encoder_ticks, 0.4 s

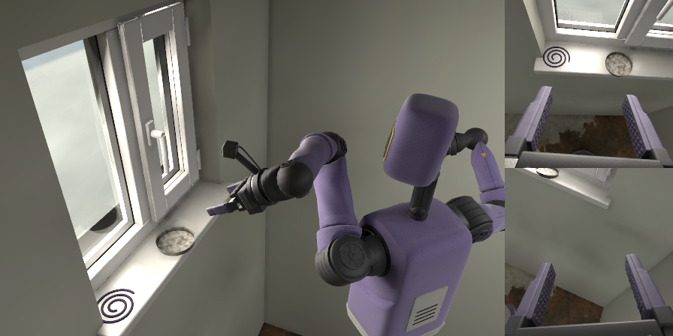R joints 18 61 25 99 -59 86 -63, 329 -270 1624, 47 83 -30, 86 -36 36, 68. L joints 126 -18 44 133 84 99 -85, 172 360 1740, 65 54 -54, 65 -76 2, 68. Torso joints 846. Camera -460 556 2233, 78 -32 -54, -38 -92 -1
2250,2740,2337,3175,1375,3023,1327,68,3481,1849,2547,3556,3006,3179,1083,68,846

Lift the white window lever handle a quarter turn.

2247,2741,2344,3178,1377,3026,1329,68,3201,1845,2596,3581,3305,3170,1261,68,845
